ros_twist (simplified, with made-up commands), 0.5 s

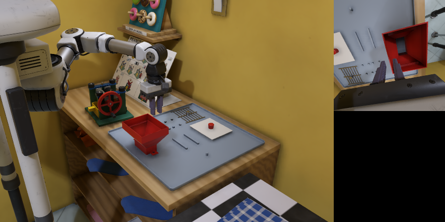R 619 -78 149, 0 1 -100, -99 11 0, 20. Base. Camera -77 -887 693, 61 65 -46, 73 -68 1

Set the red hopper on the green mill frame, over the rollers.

twist: {linear: {x: 0.001, y: -0.006, z: -0.009}, angular: {x: -0.01, y: 0.01, z: -0.01}}
gripper: {position: 0.020}
cmd_vel: {linear: {x: 0.000, y: 0.000}, angular: {z: 0.000}}
